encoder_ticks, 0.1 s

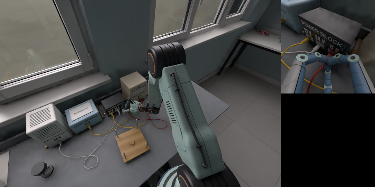R joints 19 43 123 125 56 -59, 499 -16 35, 70 45 -55, 30 -89 -34, 2, tips 0 -9 132, 4 4 127, -12 6 135. Torso joints 212. Base. Camera 38 165 720, 56 -39 -74, -57 -82 0
2261,2533,3451,3474,2688,1372,2,0,-9,132,4,4,127,-12,6,135,212,0,0,2048

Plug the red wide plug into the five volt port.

2259,2536,3442,3476,2691,1372,0,0,1,125,0,0,124,5,-3,121,213,0,0,2048
